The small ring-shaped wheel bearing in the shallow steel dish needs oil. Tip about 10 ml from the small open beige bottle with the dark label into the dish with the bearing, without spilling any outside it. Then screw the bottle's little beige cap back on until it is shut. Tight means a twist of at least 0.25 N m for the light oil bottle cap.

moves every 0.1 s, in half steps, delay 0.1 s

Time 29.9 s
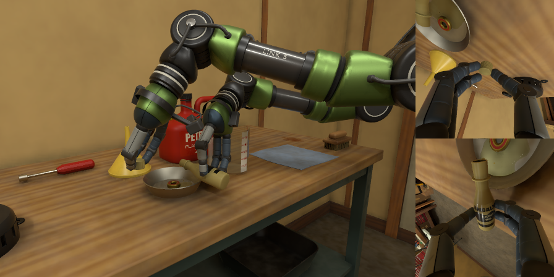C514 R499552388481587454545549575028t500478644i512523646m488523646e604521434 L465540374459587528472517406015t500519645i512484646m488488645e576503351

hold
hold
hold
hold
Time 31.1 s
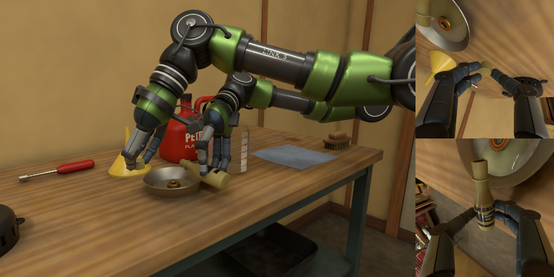C514 R499552388481587454545549575028t500478644i512523646m488523646e604521434 L465540374459587528472517406015t500519645i512484646m488488645e576503351

hold
hold
hold
hold
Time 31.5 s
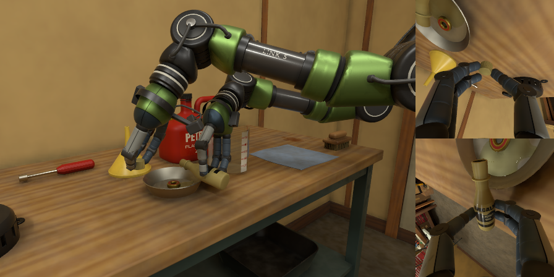C514 R499552388481587454545549575028t500478644i512523646m488523646e604521434 L465540374459587528472517406015t500519645i512484646m488488645e576503351

R502498499501500504500
R502496499506500510500
R504494499512500517500
R504492499517500523500
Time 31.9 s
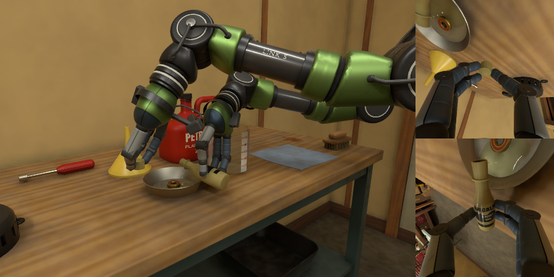C514 R499552388479587455544549575028t500478644i512523646m488523646e604521434 L465540374459587528472517406015t500519645i512484646m488488645e576503351

R502492500522500530500
R502492500523500532500
R500492502525500535500
R500494502525500535500
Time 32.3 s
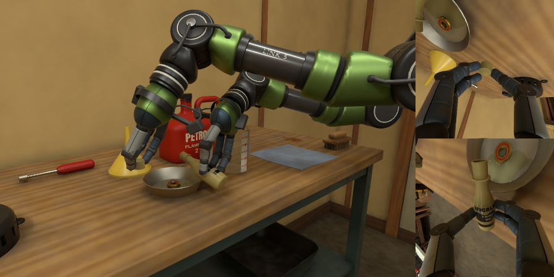C514 R498551388464587466536546581028t500478644i512523646m488523646e609525433 L465540374459587528472517406015t500519645i512484646m488488645e576503351

R497494505527500535500
R497494505527500535500
R496492501527500535500
R495494495524498537500
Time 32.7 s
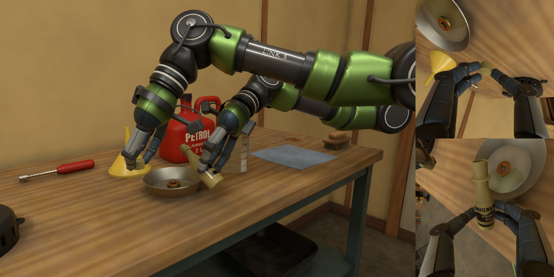C514 R497550389447582479527540588028t500478644i512523646m488523646e614528432 L465540374459587528472517406015t500519645i512484646m488488645e576503351

R495496486524496538500
R495500476521494540500
R495502470521494540500
R496504466521492540500
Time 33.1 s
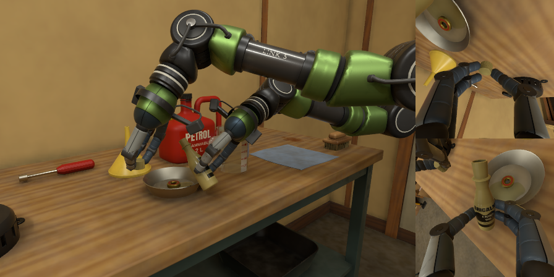C514 R495549387431571488517532593028t500478644i512523646m488523646e619530430 L465540374459587528472517406015t500519645i512484646m488488645e576503351

R496504466523492540500
R496504466523492540500
R496506466524492538500
R494506466526490539500
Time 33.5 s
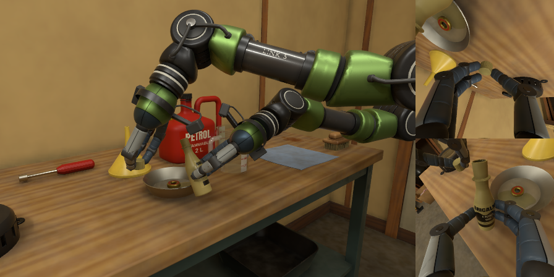C514 R494550382419558493508524597028t500478644i512523646m488523646e623532428 L465540374459587528472517406015t500519645i512484646m488488645e576502351

R494506466526490539500
R494508466526490539500 L504496501
R495514470523492534500 L510492500
R496518474520492529500 L522486501
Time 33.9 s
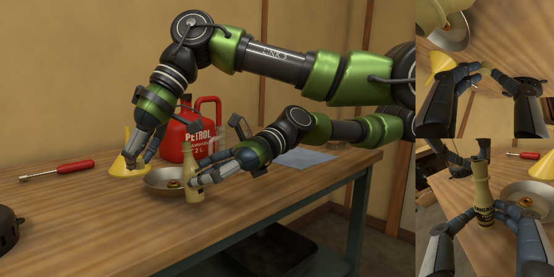C514 R492551376407537495498508600028t500478644i512523646m488523646e625533426 L465540374459587528472517406015t500519645i512484646m488488645e576502351

R498522483514494520500 L548474499498500500500
R500524492 L574460499
R503518497503498505500 L597450500496500499500
R504512499 L607446500i500505498
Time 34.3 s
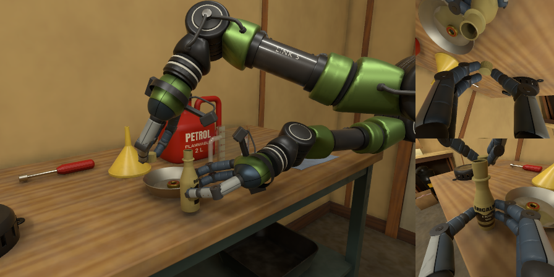C514 R491554373404527495495500600028t500478644i512523646m488523646e624532425 L471536373459587528472517406015t500519645i512484646m488488645e580507351

L597458500499500498500t500496499i500506498m500501500
R502502500 L578474500t500495499i500507498m500502500
L548492499t500494498m500502499
L524504502t500494498i500508498m500502499
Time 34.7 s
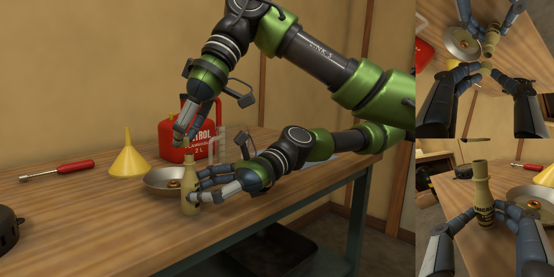C514 R491556373404527494494500600028t500478644i512523646m488523646e624532425 L488529373459587527472516405014t500518645i512484646m488489645e588516350

L510508500t500495499i500507498
Lt500498500i500506498m500499501
Lt500499500i500505498m500498501
hold
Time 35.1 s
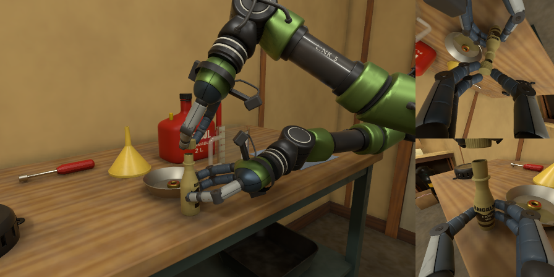C514 R491556373404527494494500600028t500478644i512523646m488523646e624532425 L490530373460587527472516405014t500518645i512484647m488489645e590518350

hold
L502500500i500504499
L502504499
L500508498
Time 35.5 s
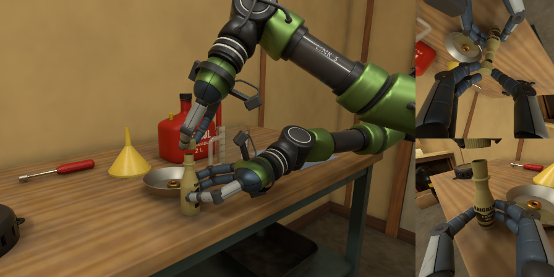C514 R491556373404527494494500600028t500478644i512523646m488523646e624532425 L490530373460587527472516405015t500519646i512485646m488488646e590518350

L501510496
hold
hold
hold
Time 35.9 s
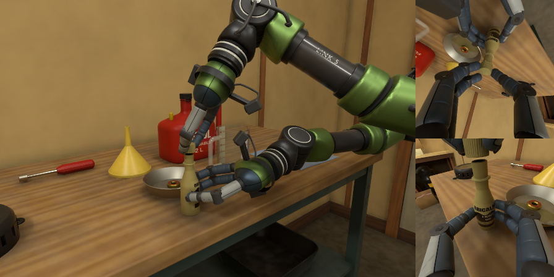C514 R491556373404527494494500600028t500478644i512523646m488523646e624532425 L489532373460587527472516405015t500519645i512485646m488488646e591518350

hold
L502500500
L502504500
L502508500
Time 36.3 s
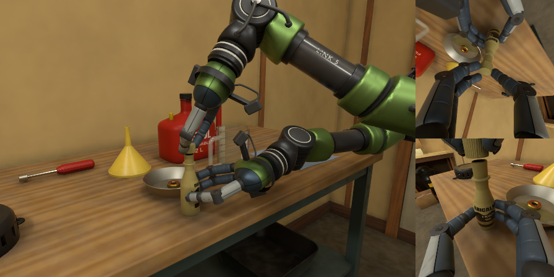C514 R491556373404527494494500600028t500478644i512523646m488523646e624532425 L489532373460587527472516405015t500519645i512485646m488488646e591518350

L502510500
L502510500
L502512500
L502512500
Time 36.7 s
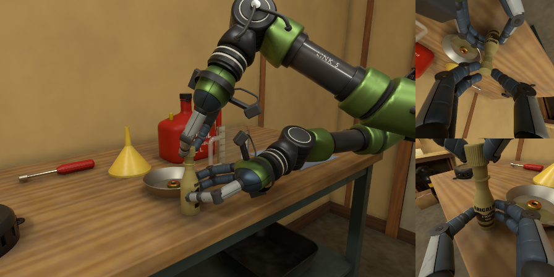C514 R491556373404527494494500600028t500478644i512523646m488523646e624532425 L489533373460587527472516405015t500519645i512485646m488488646e591519350

L502510500
L502508500
hold
hold
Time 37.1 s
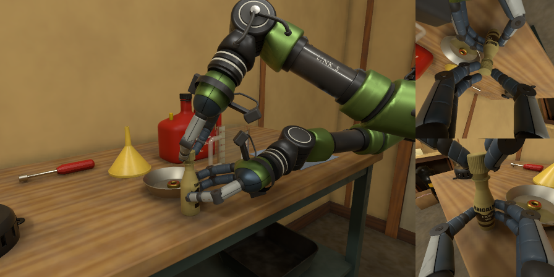C514 R491556373404527494494500600028t500478644i512523646m488523646e624532425 L489535373460587527472516405015t500519645i512484646m488488646e592519349

hold
Lt500499500i500502500
Lt500501500i500501500
Lt500502500i500498500m500498500
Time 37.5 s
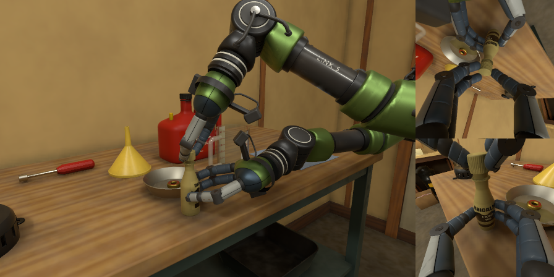C514 R491556373404527494494500600028t500478644i512523646m488523646e624532425 L489536373460587527472516405016t500519645i512484647m488488646e592519349

Lt500503500i500497500m500497500
Lt500504500i500496500m500495500
Lt500508500i500492500m500488501
Lt500506500i500492500m500489501
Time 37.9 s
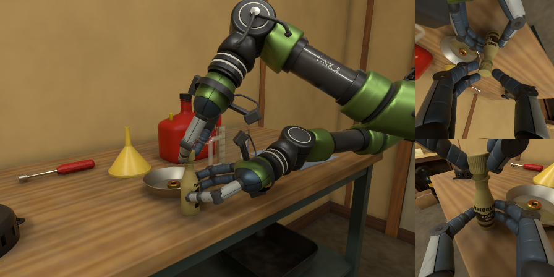C514 R491556373404527494494500600028t500478644i512523646m488523646e624532425 L489536373460587527472516405022t500522646i512481647m488485646e592519349

hold
Lt500501500m500496500
Lm500498500
hold
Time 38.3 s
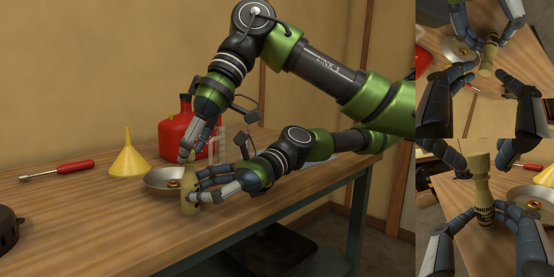C514 R491556373404527494494500600028t500478644i512523646m488523646e624532425 L489536373460587527472516405036t500527646i512474647m488475647e592519349

L502498500499498496500m500499500
L502498500496496491500
L502498500490492481500
L500500502486488474500
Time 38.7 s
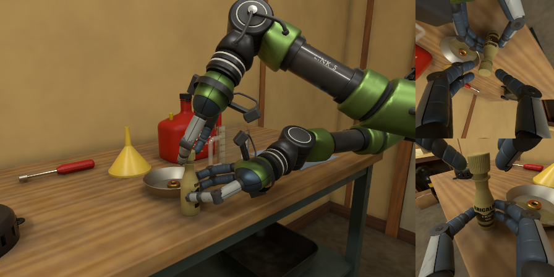C514 R491556373404527494494500600028t500478644i512523646m488523646e624532425 L489536373462589525474516405036t500527646i512474647m488474647e591519350

L498498501481484467500
L498498501480482462500
L498498501479480460500
L500498500478480462500
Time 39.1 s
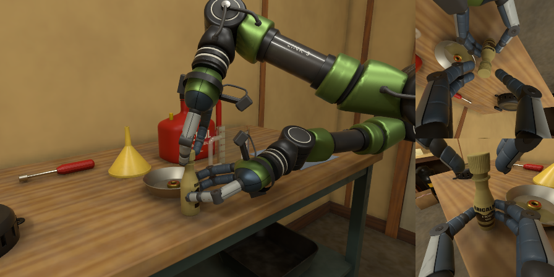C514 R491556373404527494494500600028t500478644i512523646m488523646e624532425 L489536372477596513484510402036t500527646i512474647m488474647e583510354

L500498500480482464500
L502498500485486470500
L502498500489490479500
hold
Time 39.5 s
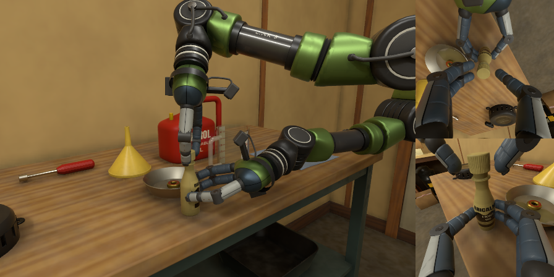C514 R491556373404527494494500600028t500478644i512523646m488523646e624532425 L489536372494600502495502400036t500527646i512474647m488474647e573495359

L502500499497498495500
hold
hold
hold
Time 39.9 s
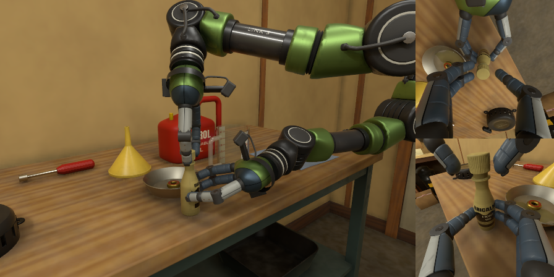C514 R491556373404527494494500600028t500478644i512523646m488523646e624532425 L489537372500600499497499400036t500527646i512474647m488474647e571490360

L504498501
hold
Lt500495500i500505500m500505500
L502498500
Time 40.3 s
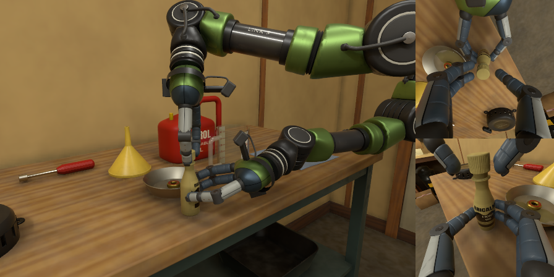C514 R491556373404527494494500600028t500478644i512523646m488523646e624532425 L489537372500600499497499400036t500527646i512474647m488474647e571490360

L502498500500502500500t500495500i500505500m500505500
Lt500495500i500505500m500505500
L502498499500514500500t500495500i500505500m500505500
L502498499500532500500t500495500i500505500m500505500
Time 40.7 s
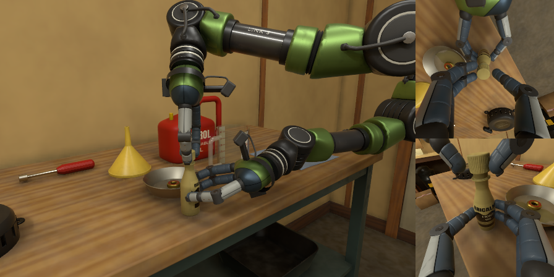C514 R491556373404527494494500600028t500478644i512523646m488523646e624532425 L489537372500600499496499400024t500521646i512480647m488480647e571490360

L502500500500558500500t500495500i500505500m500505500
L502500500500580500500t500495500i500506500m500505500
L502500500500596500500t500499500i500501500m500501500
L500500500500602500500t500491496i500507497m500505498
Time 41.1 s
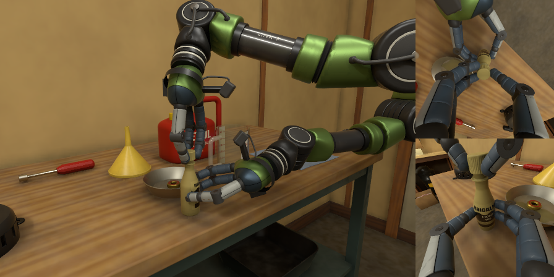C514 R491556373404527494494500600028t500478644i512523646m488523646e624532425 L489537372500600500464500407016t500517646i512484647m488485647e574496359

L500500500500604500500t500483492i500513494m500512495
L500500500500606502500t500477488i500518492m500517492
L502498500500606502500t500479489
L502498500500606502500t500479490i500518492m500517493
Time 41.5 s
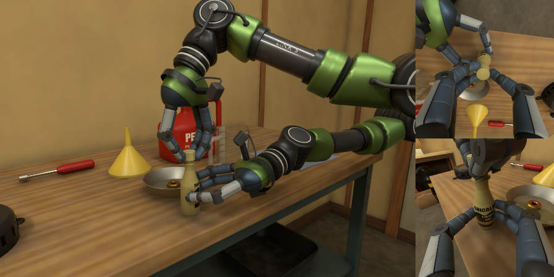C514 R491556373404527494494500600028t500478644i512523646m488523646e624532425 L489537373501600500418500443012t500514644i512485646m488486646e580506355

L502498499500598502500
L500498500500586502500
L502498500502564500500
L500496500502538500500
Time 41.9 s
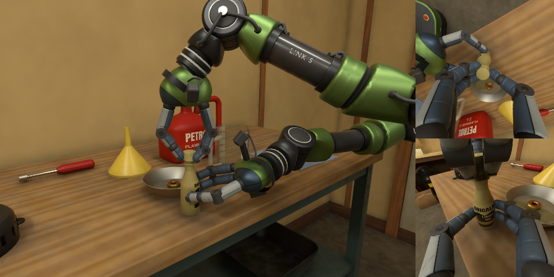C514 R491556373404527494494500600028t500477644i512523646m488523646e624532425 L489537373500600499400500493012t500514644i512485646m488486646e584512351

hold
Lt500482492i500517493m500514494
Lt500486495i500513495m500511496
hold
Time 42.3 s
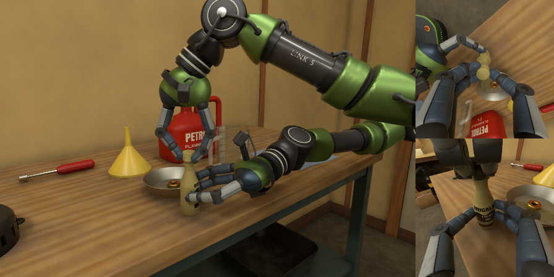C514 R491556373404527494494500600028t500477644i512523646m488523646e624532425 L489537373500600500400500505012t500514644i512485646m488486646e584512349

Lt500489496i500510496m500508497
L504498499500498500500t500496498i500504499m500503499
L504498499500494500500t500500499i500499500m500499500
L504498499500472500500t500502500i500498500m500498500
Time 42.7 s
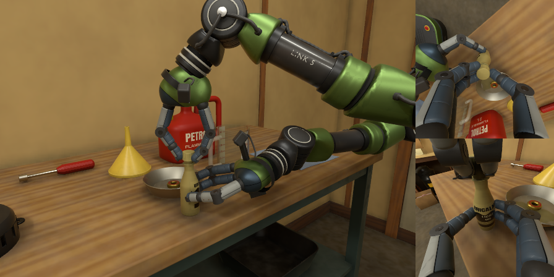C514 R491556373404527494494500600028t500477644i512523646m488523646e624532425 L489537373500600500400500504014t500516645i512484647m488485646e584512349

L502498499500446500500t500502500i500497500m500497500
Rt500523491i500482494m500482494 L502498499500414500500t500503500i500497500m500497500
L502498500498390500500i500497500
L502498500498376501500
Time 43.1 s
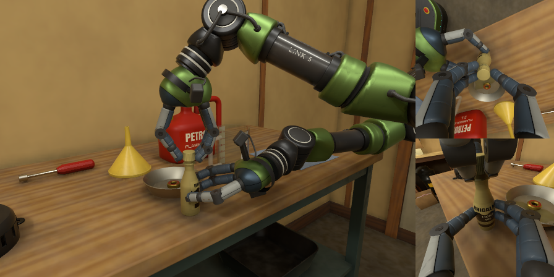C514 R491556373404527494494500600028t500477644i512523646m488523646e624532425 L489537372500600500402500480019t500518645i512481647m488483646e583511351

L502498500498370501500m500499500
L502498499498368501500t500501500m500498500
L502496499498368501500t500502500
L502496499498382501500
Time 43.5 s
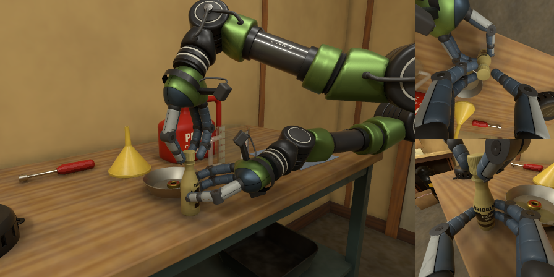C514 R491556373404527494494500600028t500477644i512523646m488523646e624532425 L489537372500600500439500421023t500520645i512480647m488481646e578503357

L504496499498404501500
L504498499500438500500t500501501
L502498499500468500500
L502498499
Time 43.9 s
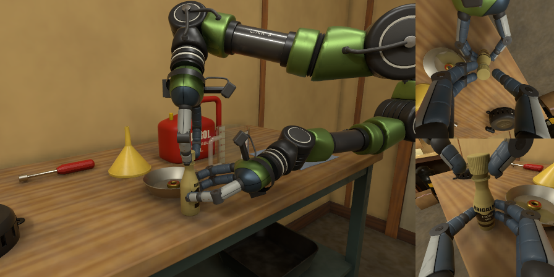C514 R491556373404527494494500600028t500477644i512523646m488523646e624532425 L489537372500600499496499400025t500522645i512480647m488480646e571492360

hold
hold
L504496501
L504494501
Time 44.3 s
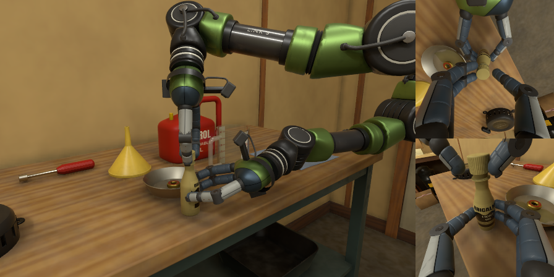C514 R491556373404527494494500600028t500477644i512523646m488523646e624532425 L489537372500600499498499400026t500522646i512480647m488480646e571490360

hold
hold
hold
L504498501500502500500t500495500i500504500m500503501
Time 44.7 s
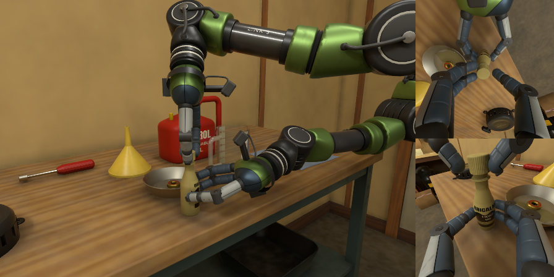C514 R491556373404527494494500600028t500477644i512523646m488523646e624532425 L489536372500600500498499400026t500522646i512480647m488480646e571490360

Lt500494500i500505500m500504501
L504498501500504500500t500494500i500505500m500505500
L502498499500506500500t500494500i500505500m500506500
L502498499500522500500t500499500i500506500m500506500
